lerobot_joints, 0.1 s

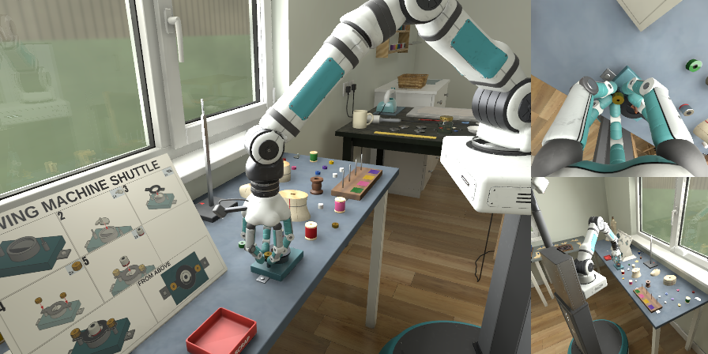R joints -26 44 92 0 43 146, 587 255 52, 1 0 -100, -50 -86 0, 25, tips 0 -20 147, 18 -5 146, 16 13 146, -17 10 145, -18 -8 146. Torso joints 637. Base. Camera 432 965 506, 20 -92 -35, -98 -20 -3
{"j1.pos": -25.9, "j2.pos": 44.2, "j3.pos": 92.0, "j4.pos": -0.4, "j5.pos": 43.4, "j6.pos": 146.3, "grip.pos": 16, "thumb_x.pos": 0.0, "thumb_y.pos": -19.9, "thumb_z.pos": 146.6, "index_x.pos": 18.3, "index_y.pos": -5.2, "index_z.pos": 146.0, "middle_x.pos": 16.5, "middle_y.pos": 13.0, "middle_z.pos": 146.1, "ring_x.pos": -17.1, "ring_y.pos": 10.3, "ring_z.pos": 145.4, "little_x.pos": -17.5, "little_y.pos": -7.6, "little_z.pos": 146.1, "t1.pos": 637.3, "forward.pos": 0.0, "left.pos": 0.0, "turn_left.pos": 0.0}

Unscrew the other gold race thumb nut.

{"j1.pos": -26.0, "j2.pos": 44.2, "j3.pos": 92.3, "j4.pos": -0.4, "j5.pos": 43.4, "j6.pos": 146.6, "grip.pos": 15, "thumb_x.pos": 0.0, "thumb_y.pos": -20.0, "thumb_z.pos": 146.6, "index_x.pos": 19.0, "index_y.pos": -5.0, "index_z.pos": 146.0, "middle_x.pos": 9.5, "middle_y.pos": 16.8, "middle_z.pos": 146.1, "ring_x.pos": -17.0, "ring_y.pos": 10.4, "ring_z.pos": 145.5, "little_x.pos": -17.4, "little_y.pos": -7.4, "little_z.pos": 146.1, "t1.pos": 637.2, "forward.pos": -0.2, "left.pos": -0.1, "turn_left.pos": 0.0}
